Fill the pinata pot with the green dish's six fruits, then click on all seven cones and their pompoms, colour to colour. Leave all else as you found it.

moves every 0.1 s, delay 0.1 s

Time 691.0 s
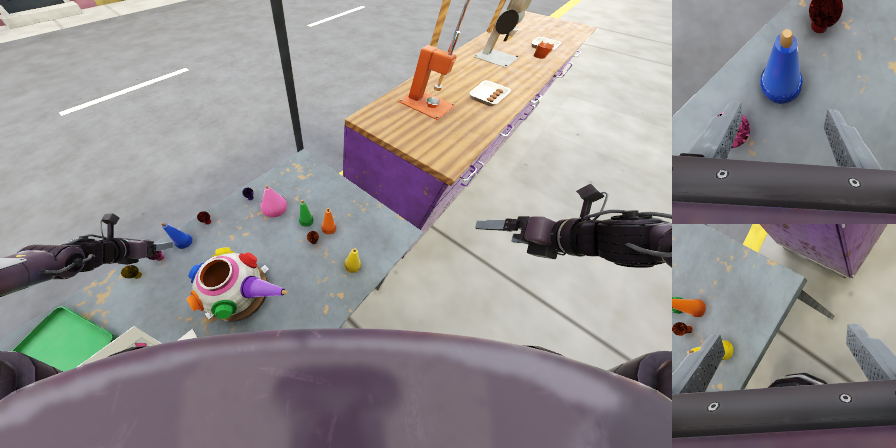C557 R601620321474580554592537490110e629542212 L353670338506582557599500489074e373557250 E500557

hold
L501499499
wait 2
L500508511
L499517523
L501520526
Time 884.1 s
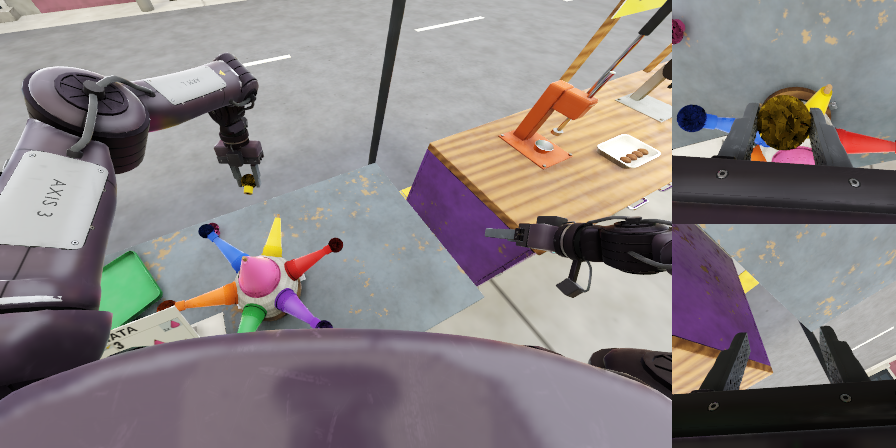C557 R601621319474579555405469499062e626525214 L436628365499597477600500497043e431541310 E500557

B497490482
hold
hold
hold
hold
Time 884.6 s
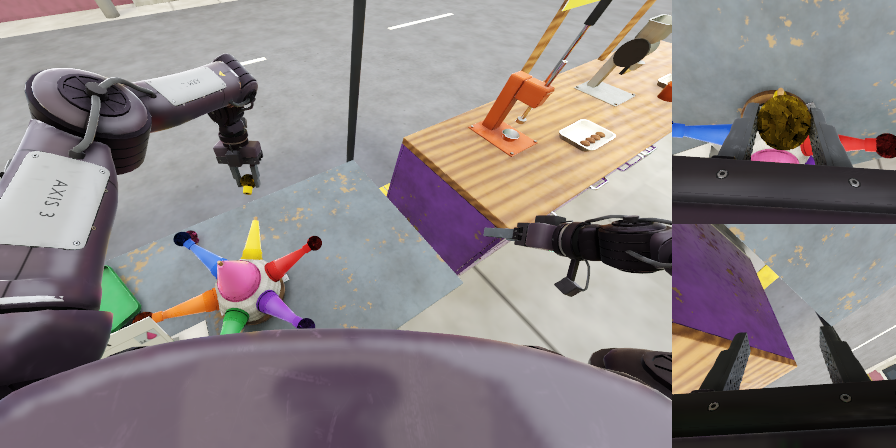C557 R601621320474580555405470499062e626525216 L436629365500597477600500497043e430541309 E500557

hold
hold
hold
hold
hold
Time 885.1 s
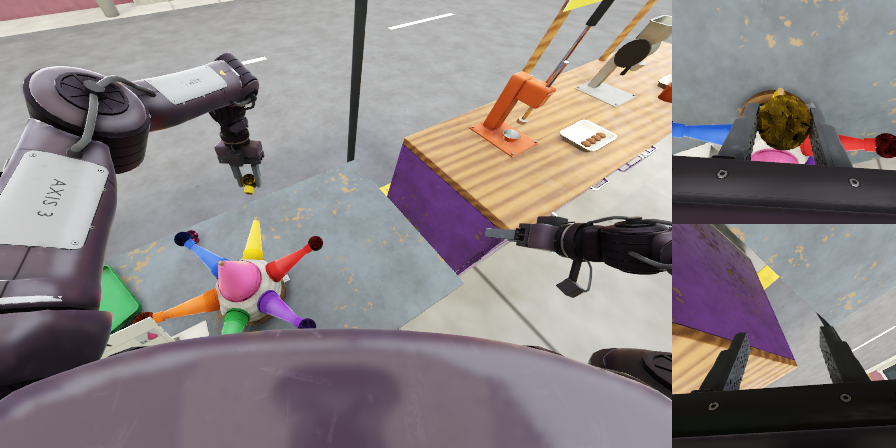C557 R602621319474579555405470499062e626525216 L437628365499597477600500497043e430541309 E500557

L498500497
L499509500504500499500
L499526508513500496500
L499539510515500495500
L498542503506500498500
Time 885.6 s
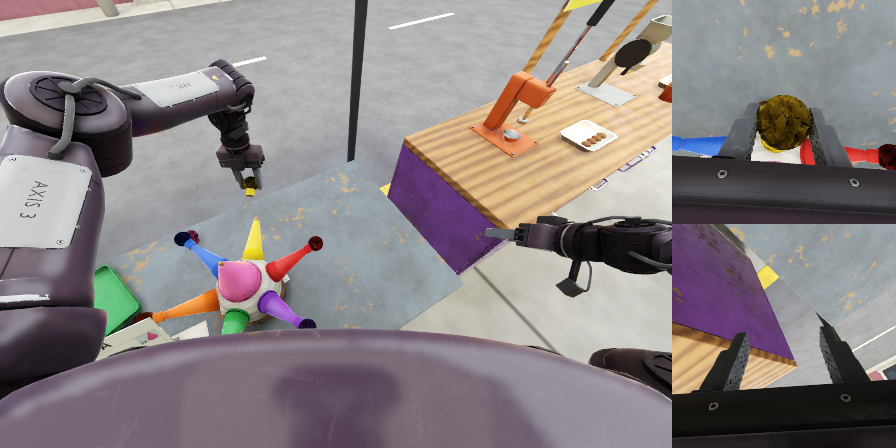C557 R602621319474579555405469499062e625525216 L436636368502599488600497497043e418544306 E500557

R499499499 L497541495495500501500
L498535490488500504500e554532514
L500521492490500504500e553529510
Le528518503
Le509507501
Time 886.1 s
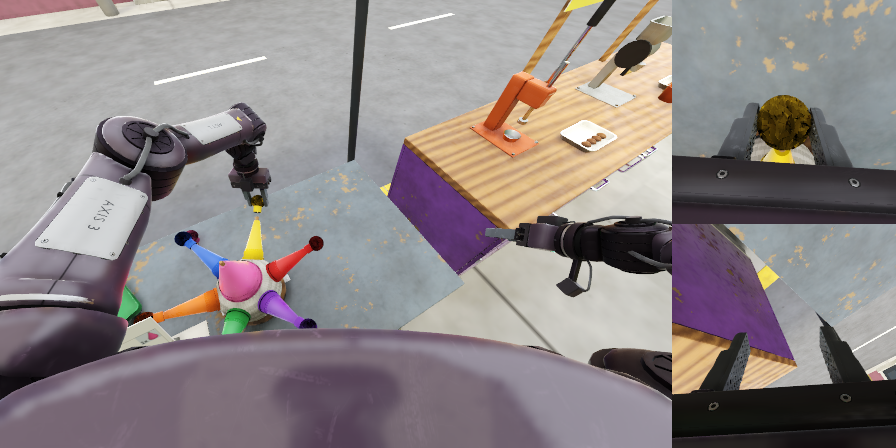C557 R602621319474580555405470499062e626525216 L436654366499598478600500497043e435558309 E500557

L497499495
Le504503501
Le505503501
Le505502501
Le504502501
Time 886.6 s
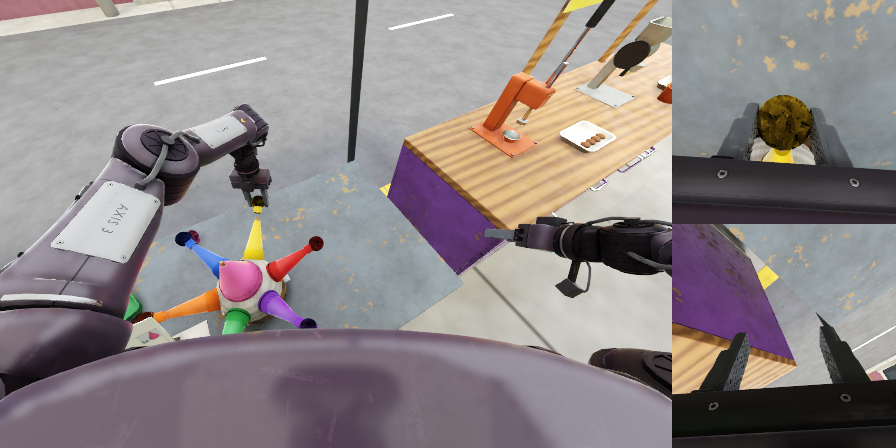C557 R602621319474579555405470499062e626525216 L436654366500598478600500497044e436558310 E500557

Le503502501
Le503502501
L498500495500500500500
L499502489499501500500
L500503486498501500500
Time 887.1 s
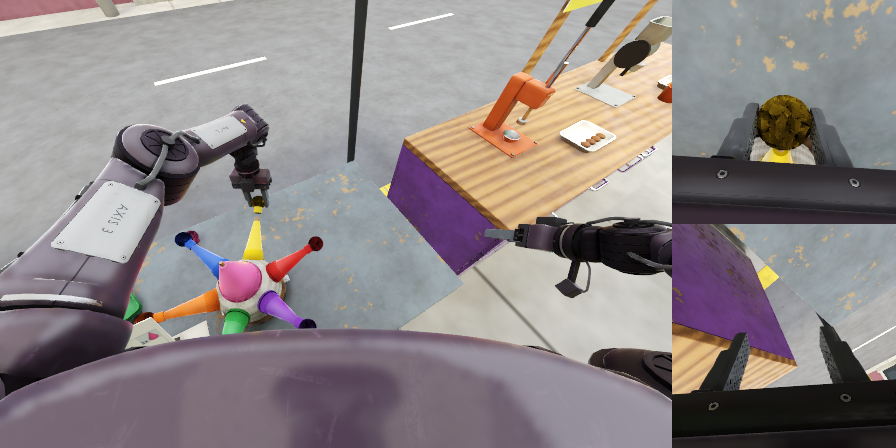C557 R602621319474579555405470499062e626525216 L436654365499597478600500497044e434558310 E500557

L499503487
L499503487
L499503487
L498504487
L498502489
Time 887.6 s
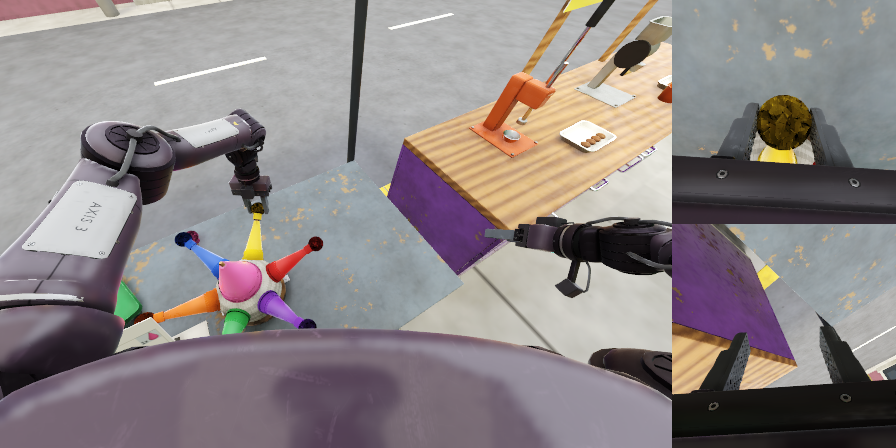C557 R602622319474579555405470499062e626525216 L436656359499597476600500496044e426555308 E500557

L499503488
hold
hold
hold
L498503487
